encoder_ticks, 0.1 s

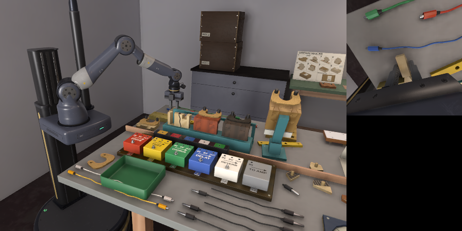R joints -61 58 58 0 64 138, 341 509 37, -1 0 -100, 97 23 -1, 29. Torso joints 528. Base. Camera 1209 -582 578, -58 72 -38, 78 63 1
1355,2713,2711,2052,2771,3614,29,528,0,0,2048

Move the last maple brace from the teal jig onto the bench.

1358,2690,2705,2052,2799,3611,29,528,0,0,2048
